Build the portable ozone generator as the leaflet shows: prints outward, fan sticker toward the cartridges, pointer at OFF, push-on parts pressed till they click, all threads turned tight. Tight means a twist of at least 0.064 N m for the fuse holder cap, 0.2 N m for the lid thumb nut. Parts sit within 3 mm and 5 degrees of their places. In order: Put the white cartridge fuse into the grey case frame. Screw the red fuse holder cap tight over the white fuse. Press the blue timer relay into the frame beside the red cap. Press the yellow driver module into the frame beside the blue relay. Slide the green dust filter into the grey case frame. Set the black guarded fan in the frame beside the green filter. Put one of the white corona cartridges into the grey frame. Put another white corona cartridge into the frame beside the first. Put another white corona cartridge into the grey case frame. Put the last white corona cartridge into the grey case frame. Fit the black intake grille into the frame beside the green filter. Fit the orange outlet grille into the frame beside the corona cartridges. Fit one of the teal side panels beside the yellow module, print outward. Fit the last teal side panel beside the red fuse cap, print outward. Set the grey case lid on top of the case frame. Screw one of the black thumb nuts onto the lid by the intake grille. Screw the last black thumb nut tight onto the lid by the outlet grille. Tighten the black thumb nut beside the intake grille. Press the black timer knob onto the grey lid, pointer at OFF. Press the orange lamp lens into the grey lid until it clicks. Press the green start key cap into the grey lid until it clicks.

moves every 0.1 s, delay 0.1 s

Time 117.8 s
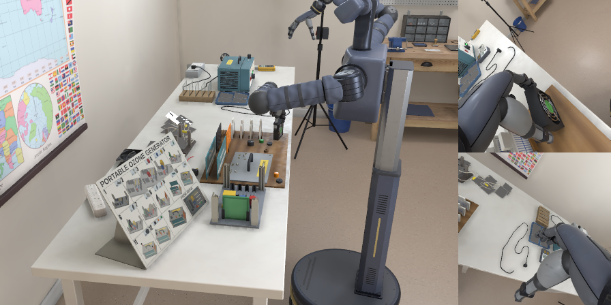C524 R591610848500600500405500530096t515488623i521606624m504606625r487607622l472604602e691584840 L560700783500600500462500407089t515505625i523402626m507401626r490460566l479461560e532640685

hold
hold
Lt500497500i500503500m500504500
Lt500496500i500504500
Lm500504500
Lt500497500i500503500m500505500
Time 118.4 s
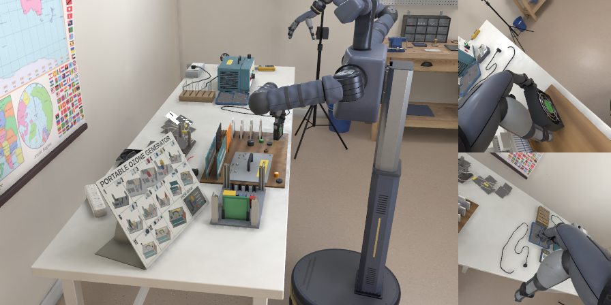C524 R591610848500600500405500530096t515488623i521606624m504606625r487607622l472604602e691584840 L560700783500600500462500407082t515502625i523405626m507404626r490460566l479461560e532641685

Lt500497500i500504500m500505500
Lm500505500
Lt500502500i500504500m500499500
Lt500493501i500501501m500503500l500500499
Lt500483501i500505501m500507500r500500497l501500498
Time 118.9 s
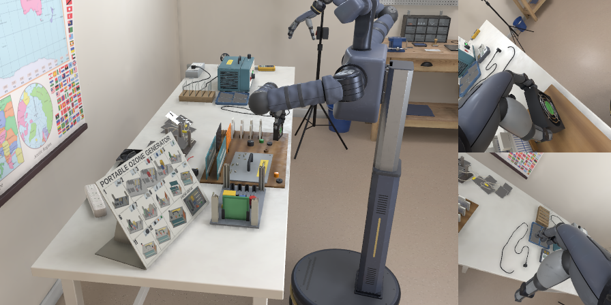C524 R591610848500600500405500530096t515488623i521606624m504606625r487607622l472604602e691584840 L560700783500600500462500407079t515502625i523409626m507408626r490460566l479461560e532640685

Lt501475500i500508501m500511499l501500497
L500499500t501478500i500510500r500500497
L499492499500499500500m499512499r500500497l501499497
L498482497500497500500i499510500r500500497
L493471490500495501500r500500497l500500498
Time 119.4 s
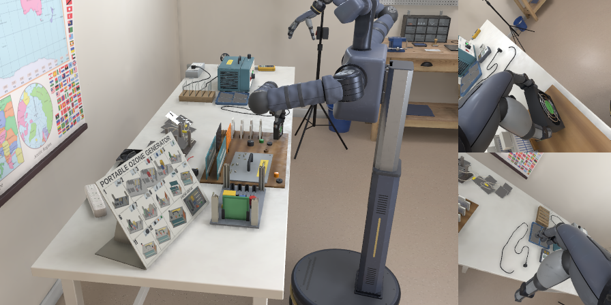C524 R591610848500600500405500530096t515488623i521606624m504606625r487607622l472604602e691584840 L560698783500600500463500407075t516498625i524408626m506408626r490460562l479461556e532640685

L488465481500492500500t500480500m500511499r500500497l500500498
L482465471500490500500
L477469463500489500500r500499498l500499498e497479457
L474475459500488500500e501482454
L474479457500487499500e505486452
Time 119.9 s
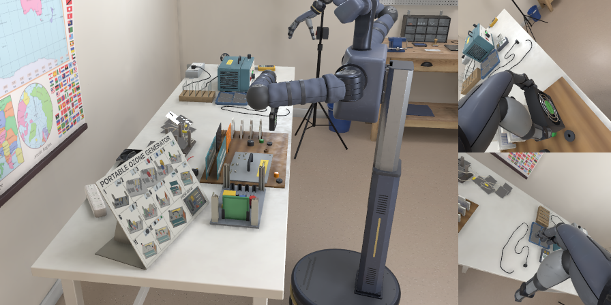C524 R591610848500600500405500530096t515488623i521606624m504606625r487607622l472604602e691584840 L551681769500600500480500402075t515498625i523408626m506408626r491460558l479460553e530630670

L475483456500487499500r499499499l500499499e508487450
L476485454499486500500
L476487453499486500500
L476487453500486500500r500499499l500499499
L477490452500485500500
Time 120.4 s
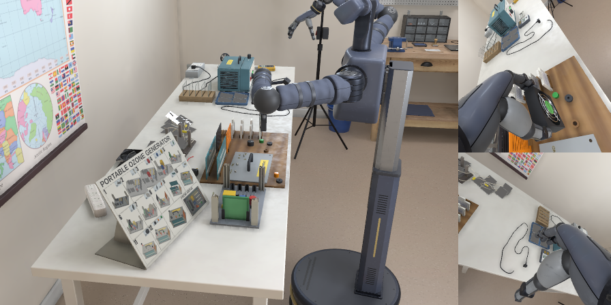C524 R591610848500600500405500530096t515488623i521606624m504606625r487607622l472604602e691584840 L538673745500600501505501400075t515498625i523408626m506408626r490459557l478459552e536624643

L478491451499485500500
L479493451499485500500r500499499e529493457
L480494450499484500500e531493461
L481494450500484500500e534495462
L482495449500484500500
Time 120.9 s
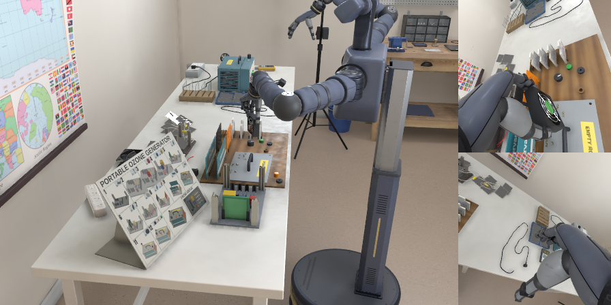C524 R591610848500600500405500530096t515488623i521606624m504606625r487607622l472604602e691583840 L527669718500600500534500406075t515498625i523408626m506408626r490457556l478458551e551621619

L483496449500484500500
L485498448499484499500
L486498448499484500500
L486499448500484500500
L487500448500484500500
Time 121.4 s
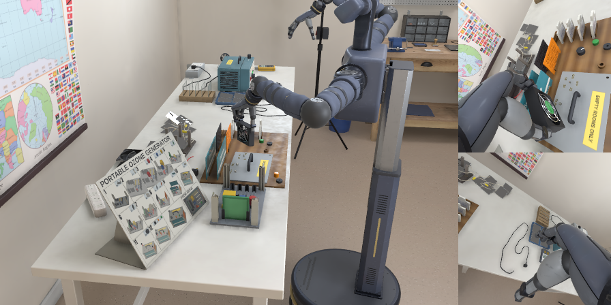C524 R591610848500600500405500530096t515488623i521606624m504606625r487607622l472604602e691584840 L518667690500600501560501420075t515498625i523408626m506408626r490457556l478458551e571621603

L488500447499484500500
L490501447499484500500
L491503447500484500500
L492504447500485500500
L493504446499486500500e528501493
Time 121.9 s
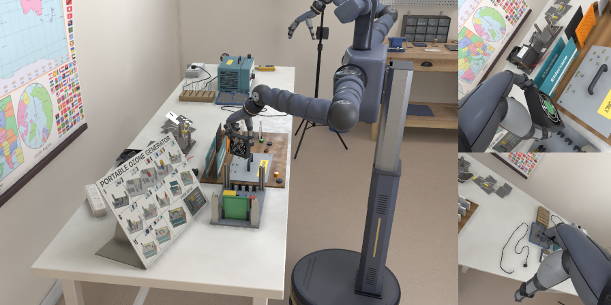C524 R591610848500600500405500530096t515488623i521606624m504606625r487607622l472604602e691584840 L512668661500600501581501442075t515498625i523408626m506408626r490457556l478458551e591620595

L494506446499486500500e527502494
L495508447500486500500e525501495
L496510447500486500500e522499497
L498512448500487500500e519500498
L499515449500488500500
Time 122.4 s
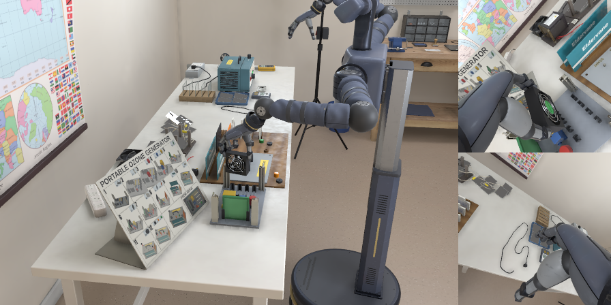C524 R591610848500600500405500530096t515488623i521606624m504606625r487607622l472604602e691583840 L510673632500600501594500465075t515498625i523408626m506408626r490457556l478458551e605620592

L499518451499488500500
L500525457499489500500
L501529466500491500500
L500526480500494500500
L500520492499497500500
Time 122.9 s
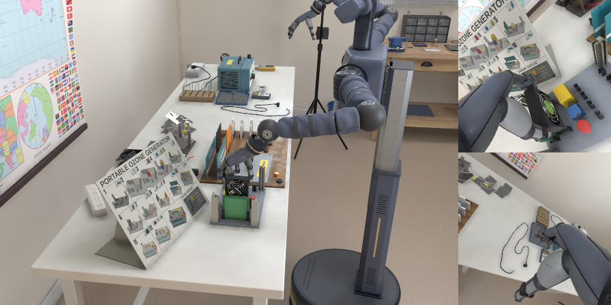C524 R591610848500600500405500530096t515488623i521606624m504606625r487607622l472604602e691584840 L510685610500600501599500483075t515498625i523408626m506408626r490457556l478458551e610619592

L500511499
hold
L500499501500499501500
hold
L501499500500500500500
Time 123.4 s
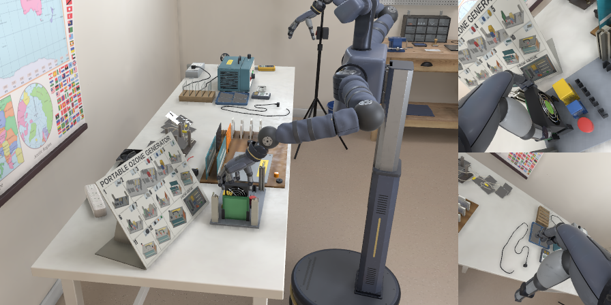C524 R591610848500600500405500530096t515488623i521606624m504606625r487607622l472604602e691584840 L510689609499600501599501485075t515498625i523408626m506408626r490457556l478458551e609619592

hold
hold
L500500501
L500501502499500500500
L500502502
L500502502
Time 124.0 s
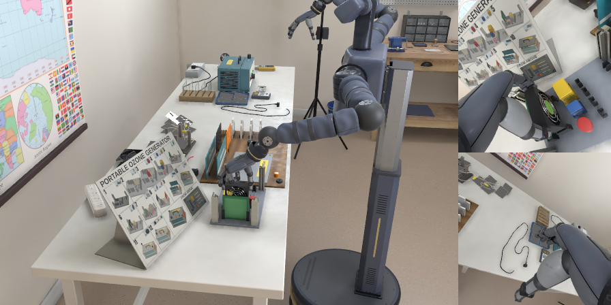C524 R591610848500600500405500530096t515488623i521606624m504606625r487607622l472604602e691584840 L510690609500600500599500485075t515498625i523408626m506408626r490457556l478458551e609619592

hold
hold
hold
L500502500499501500500
L501505500
L501510500
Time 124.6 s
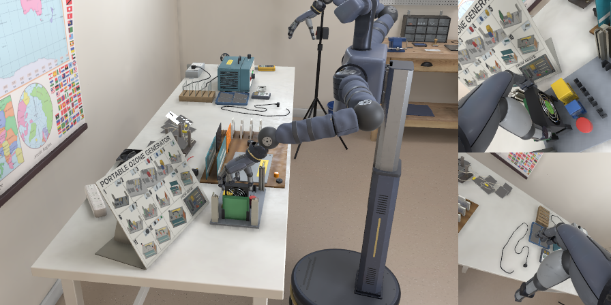C524 R591610848500600500405500530096t515488623i521606624m504606625r487607622l472604602e691584840 L510691610500600499599500484075t515498625i523408626m506408626r490457556l478458551e609619592

L500514500e495503500
L500515500e495504500
L500514500
L500511500
L500508500
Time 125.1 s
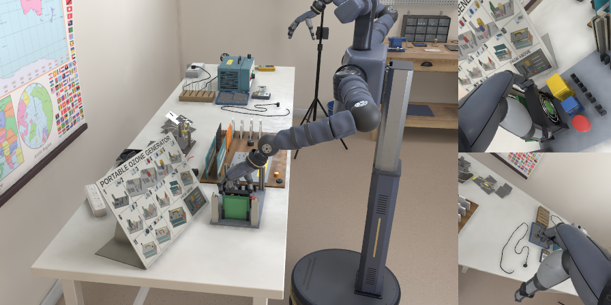C524 R591610848500600500405500530096t515488623i521606624m504606625r487607622l472604602e691584840 L510698610500600499599500484075t515498625i523408626m506408626r490457556l478458551e607620592

Lt499480500
hold
L501500500
hold
hold
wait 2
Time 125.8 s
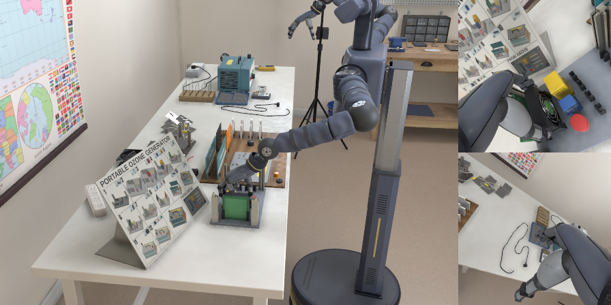C524 R591610848500600500405500530096t515488623i521606624m504606625r487607622l472604602e691584840 L510700610500600499599500484075t515498625i523408626m506408626r490457556l478458551e606620592

hold
L500500499
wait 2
Lt500485500i500507500m500508499
Lt500495500i500502500m500503500
Lt500501500i500499500m500499500
Lt500502500i500498500m500498500
Lt500503500i500497500m500497500
Lt500503500i500497500m500497500
Li500497500m500497500r500500501
Li500497500m500496500r500503503l500501501
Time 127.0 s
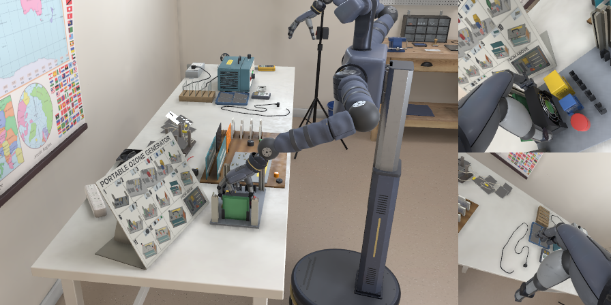C524 R591610848500600500405500530096t515488623i521606624m504606625r487607622l472604602e691584840 L510700609500600499599500484083t515503625i523404625m507405626r490457556l478458551e606620592

Lt500501500r500502506l501502505
L500494500t500501500r500501504l500502504
L501488500t500502500r500500503l501502506
L501481500r500500502
L500477500l501500504
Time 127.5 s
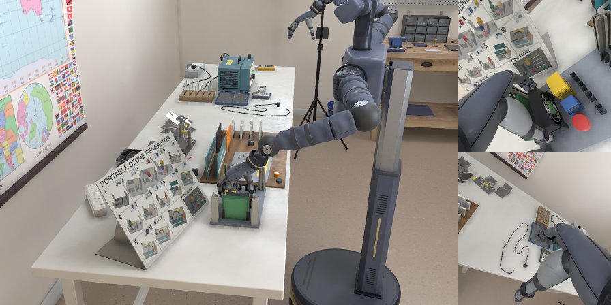C524 R591610848500600500405500530096t515488623i521606624m504606625r487607622l472604602e691584840 L510697609500600499599500484088t515505625i523402625m507401626r490460561l478461556e607619592

L500480501r500500502l500500502
L500486501500500499500r500500502
L500493500r500500502
Lr500500502
Lr500500502
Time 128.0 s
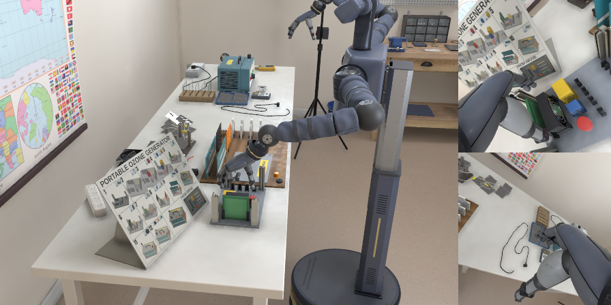C524 R591610848500600500405500530096t515488623i521606624m504606625r487607622l472604602e691584840 L510689609500600499599499484089t515505625i523402625m507401626r490460565l478461559e609619592

hold
L500499501t500497500i500504500m500504500
L499493506t500489500i500512500m500512500
L498487514
L496484528t500491500i500511500m500512500e494502500
L495484541t500491500i500511500m500512500e489505500
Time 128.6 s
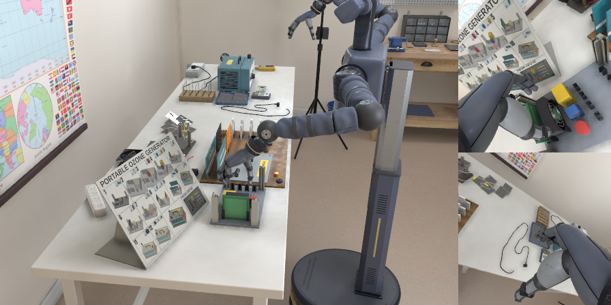C524 R591610848500600500405500530096t515488623i521606624m504606625r487607622l472604602e691584840 L510685613500600499599499484068t515496625i523413625m507412626r490460566l478461559e609619592

L494486549t500491500i500511500m500512500
L495489553t500491500i500512500m500512500
L496491555500499500500t500492500i500512500m500513500
L497492555t500491500i500512500m500512500
L498494555t500490500i500506500m500506500
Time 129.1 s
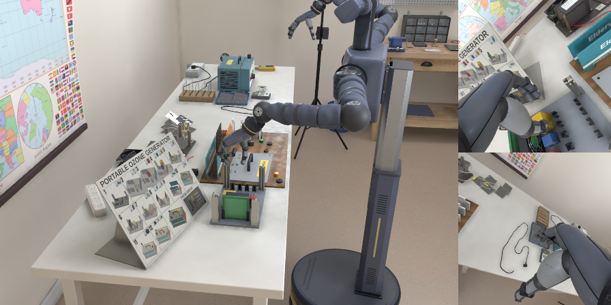C524 R591610848500600500405500530096t515488623i521606624m504606625r487607622l472604602e691584840 L507679641500600499599500485038t515483625i523430626m507431626r490460566l478461559e599620593

L499495555t500488500i500505500m500504500
L501495555t500497499i500503499m500503499
L502495555501500500500t501492498i500507499m500506498r500500498l500500499
L503496555t500497499i500502499m500502499r499500500l501500500
L504497555t501489498i499504499m500504499r500500499l501500499e455501524
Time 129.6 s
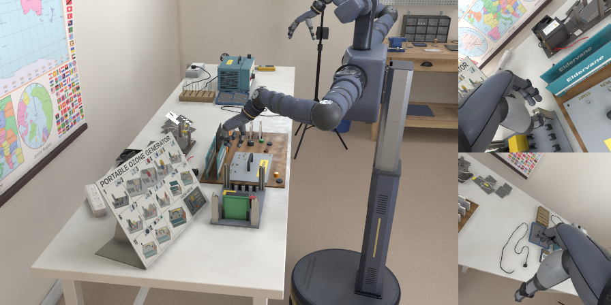C524 R591610848500600500405500530096t515488623i521606624m504606625r487607622l472604602e691584840 L507676670500600499599500485017t515472624i524439625m507439624r490460565l478461559e579621599

L505497555t499500501i500497501m500498501r500500501l500500501e454499528
L506497555t500498500i500500501m499500500
L508498554500499500500t499503501i501497501m500497501l500500501
L510498554
L511499554
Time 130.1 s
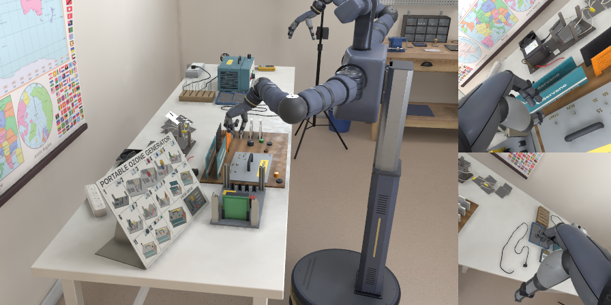C524 R591610848500600500405500530096t515488623i521606624m504606625r487607622l472604602e691584840 L510675700500600499599500486015t515468624i524438626m506438625r490460566l478461560e555622615

L512499554e464499550
L513500554e468499553
L514500553e473502553
L515501553e477501554
L516501553
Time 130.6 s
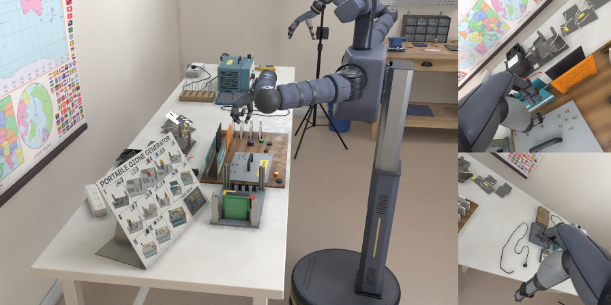C524 R591610848500600500405500530096t515488623i521606624m504606625r487607622l472604602e691583840 L517674729500600499599500486017t515469624i524437626m506438625r490460566l479461560e536623642

L518501552
L519501551501499500500
L520502551e496502558
L521503551
L522504550
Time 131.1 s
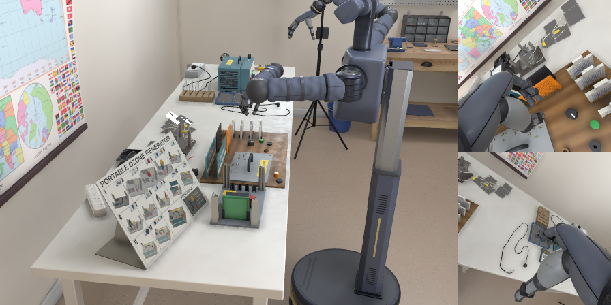C524 R591610848500600500405500530096t515488623i521606624m504606625r487607622l472604602e691584840 L526675757500600500599500487017t515469624i524437626m506437625r490460566l479461560e529624673

L523506549
L523507546e511505550
L521510541e513503545
L515511529e511506531
L509511516e507507517
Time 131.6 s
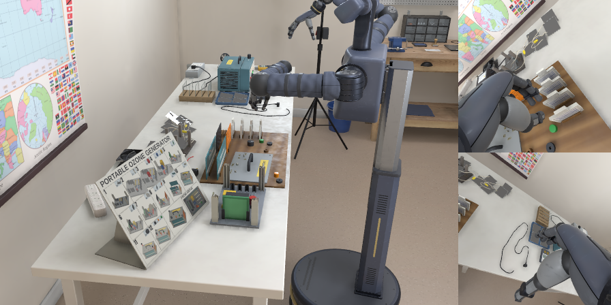C524 R591610848500600500405500530096t515488623i521606624m504606625r487607622l472604602e691584840 L538680782500600499599500487017t515469624i524437626m506437625r490460566l479461560e534627701

L503507505
L500503500
hold
hold
hold
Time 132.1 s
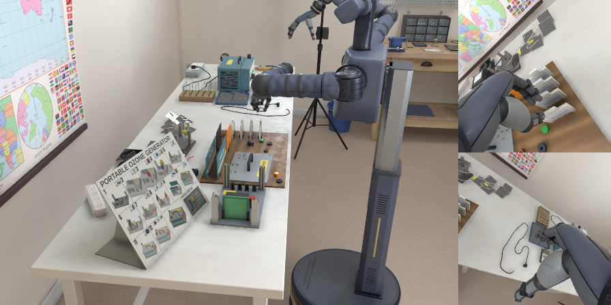C524 R591610848500600500405500530096t515488623i521606624m504606625r487607622l472604602e691584840 L539682784500600500599500487017t515469624i524437626m506437625r490460566l479461560e536629705

hold
hold
L499499500
hold
hold
hold
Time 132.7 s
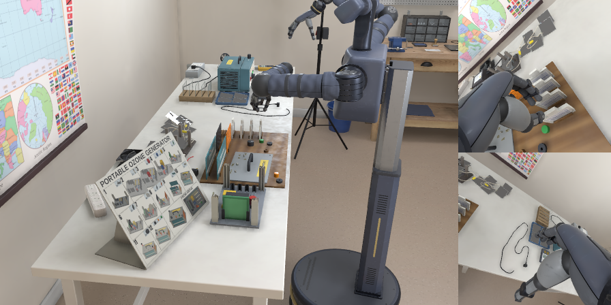C524 R591610848500600500405500530096t515488623i521606624m504606625r487607622l472604602e691584840 L539682784500600500599500487017t515469624i524437626m506437625r490460566l479461560e536629705

L500509499
L500519499
L500526499
L500526500
L500522500
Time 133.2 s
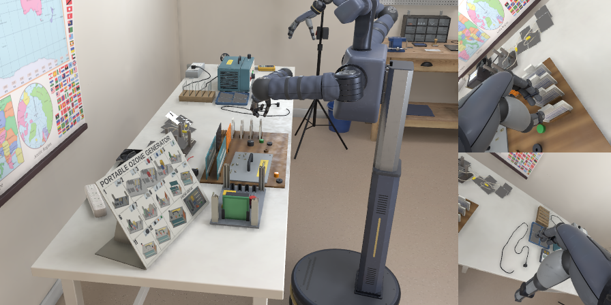C524 R591610848500600500405500530096t515488623i521606624m504606625r487607622l472604602e691584840 L539690784500600500599500487017t515469624i524437626m506437625r490460566l479461560e536633705

L500516500
L500508500
hold
hold
Lt500496500i500505500m500504500
L500500499t500495500i500506500m500505500
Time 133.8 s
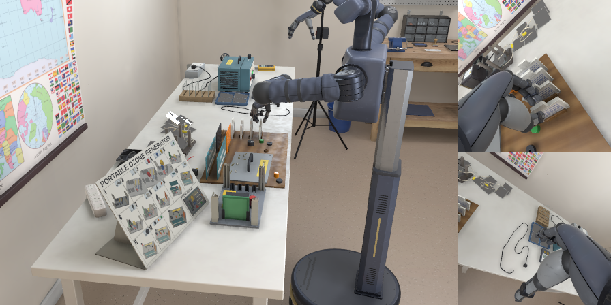C524 R591610848500600500405500530096t515488623i521606624m504606625r487607622l472604602e691584840 L539696784500600500599500487016t515469624i524437626m506438625r490460566l479461560e537637705

Li500506500m500505500
Lt500496500i500506500m500505500
L500500500500499500500t500496500i500506500m500505500
Lt500501500i500501499m500505500
L500500500500500500500t500496499i499503499m500502499
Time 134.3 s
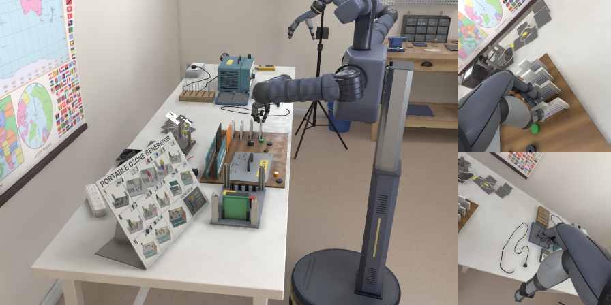C524 R591610848500600500405500530096t515488623i521606624m504606625r487607622l472604602e691584840 L539696784500600500599500488005t515465625i525445626m507445626r490460566l479461560e537637705

Lt501488496i498506498m499504498r500500498l500500498
Lt502480493i498509497m499506496r500500497l501500497
Lt502480492i498509496m499507495
L500499500t502480493i498510496m499509496r500500497l501499497
L501492500r500500497e499492501
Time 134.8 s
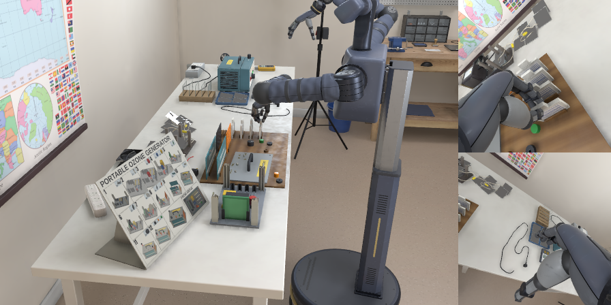C524 R591610848500600500405500530096t515488623i521606624m504606625r487607622l472604602e691584840 L539696784500600500599500488003t515463624i524446626m506445625r490460563l479461557e537637705

L501484500i497511496l500500498
L500478500r500500497l500500498
L499474499
L497466497m500509495r500499497l500499498
L494459493
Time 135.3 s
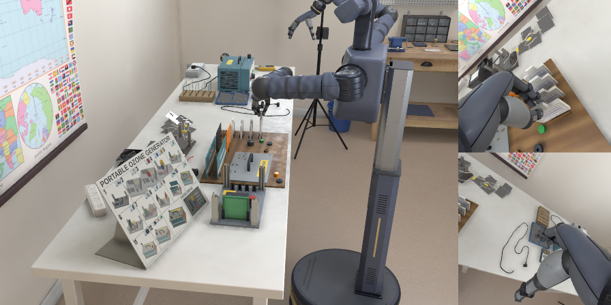C524 R591610848500600500405500530096t515488623i521606624m504606625r487607622l472604602e691584840 L539686784500600500599500488003t514463624i524446626m505445626r490460559l479460554e536632705

L484460482e491476481
L474466472r500499498l500499498e488479467
L468473464e488483459
L466479459e490489454
L467484456i498510496r499499499e493491450
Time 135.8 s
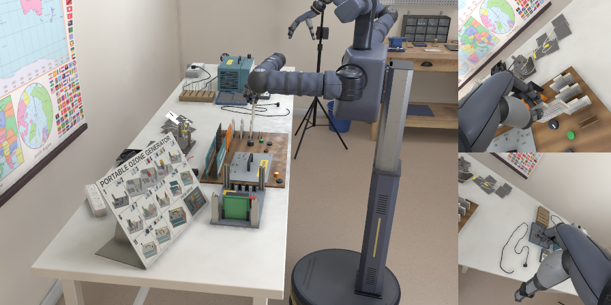C524 R591610848500600500405500530096t515488623i521606624m504606625r487607622l472604602e691584840 L527667771500600500599500488003t514463624i524446626m506445625r490459556l478459551e531621692

L469487455e496493449
L471489454500500501500e500494450
L473491453
L475493450
L478494449
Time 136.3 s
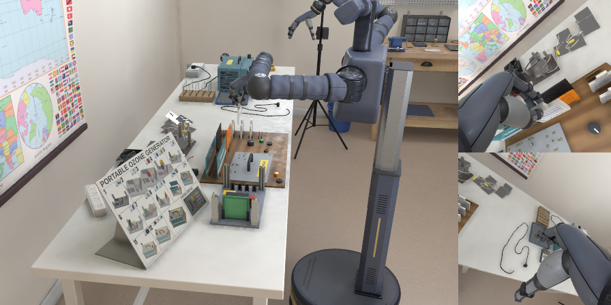C524 R591610848500600500405500530096t515488623i521606624m504606625r487607622l472604602e691585840 L511661746499600500599501487003t514463624i524446626m506445625r490458556l478459551e530618664

L481496447499501500500e514500448
L485497446e518499448
L489499446e522499449
L492500445e527501449
L495501444500500500500e531504450
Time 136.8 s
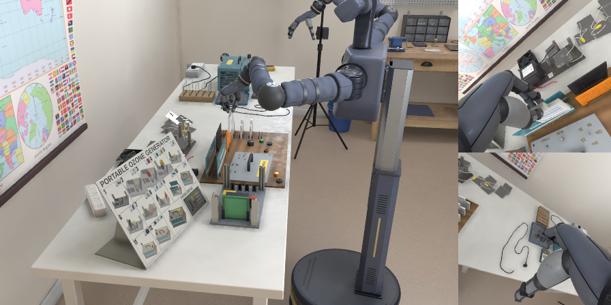C524 R591610848500600500405500530096t515488623i521606624m504606625r487607622l472604602e691583840 L503660717499600500599501486003t514463624i524446626m506445625r490458556l478459551e539618636

L498502444e536503451
L503503445
L507505445500500500500
L510506446
L513508446
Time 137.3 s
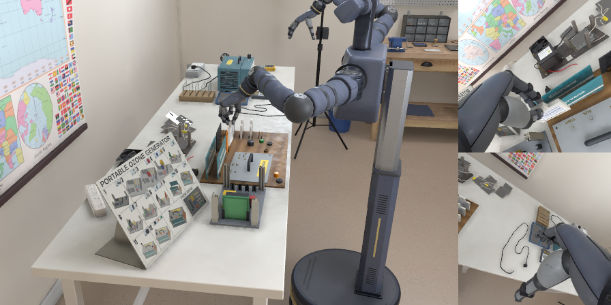C524 R591610848500600500405500530096t515488623i521606624m504606625r487607622l472604602e691584840 L504662687499600500599501486003t514463624i524446626m506445625r490458556l478459551e559620611

L515510447
L518511448500500500500
L521513450
L522516452
L523520454500501500500e558498487
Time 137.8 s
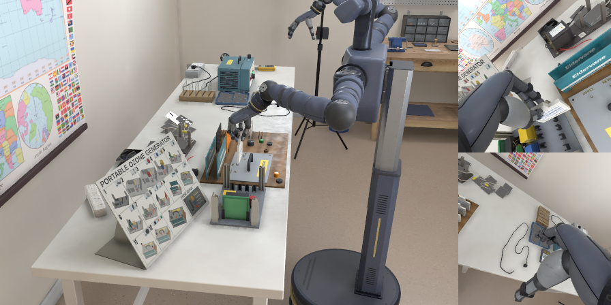C524 R591610848500600500405500530096t515488623i521606624m504606625r487607622l472604602e691584840 L514668659498600500599502486003t514463624i524446626m506445625r490458556l478459551e589620595

L524523457
L522528464
L518533471500500500500
L510530483
L504522493
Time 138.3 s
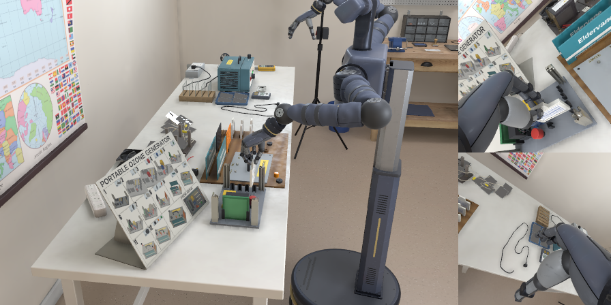C524 R591610848500600500405500530096t515488623i521606624m504606625r487607622l472604602e691584840 L525682640498600500599502485003t514463624i524446626m506445625r490458556l478459551e614617592

L500512499
hold
hold
hold
hold
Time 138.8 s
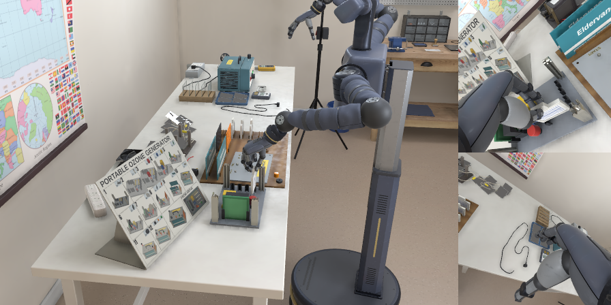C524 R591610848500600500405500530096t515488623i521606624m504606625r487607622l472604602e691584840 L525687639498600500599502485003t514463624i524446626m506445625r490458556l478459551e615617592

L500500500500499500500
L499501501500497500500
L499502501500497500500
L500502500500498500500
hold
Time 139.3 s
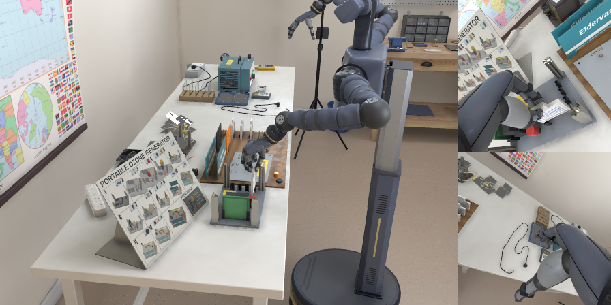C524 R591610848500600500405500530096t515488623i521606624m504606625r487607622l472604602e691584840 L525688639498600501599502489003t514463624i524446626m506445625r490458556l478459551e614617592

hold
hold
L500502501500499500500
L499506501
L500509500t504481493r500499500
L500512500
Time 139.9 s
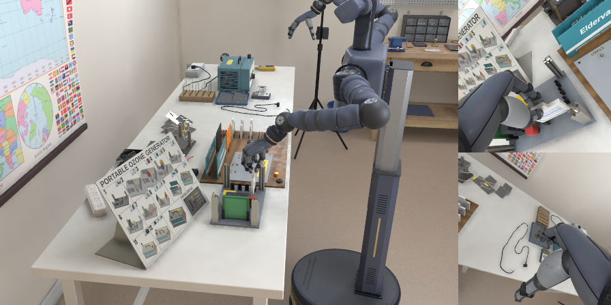C524 R591610848500600500405500530096t515488623i521606624m504606625r487607622l472604602e691584840 L525689640498600501599502490003t514463624i524446626m506445625r490458556l478459551e613617592

L500512500e498506499
L500511500e497505500
L500508500
L501507500
hold
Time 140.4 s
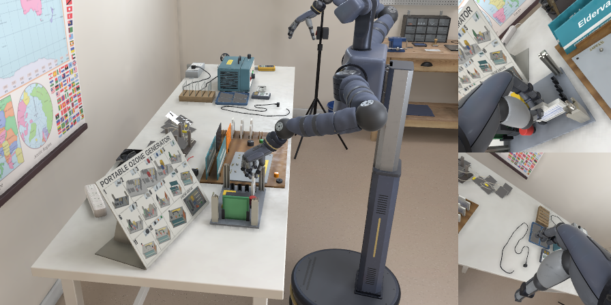C524 R591610848500600500405500530096t515488623i521606624m504606625r487607622l472604602e691584840 L525695640498600501599502490003t515463624i524446626m506445625r490457556l478459551e611619592

hold
L500500500
hold
Lt502485495i498508497m500507497
Lt501495499i499503499m500502499
Lt500501500i500499500m500499500
Lt500502500i500498500m500498500
Lt500503500i500497500m500497500
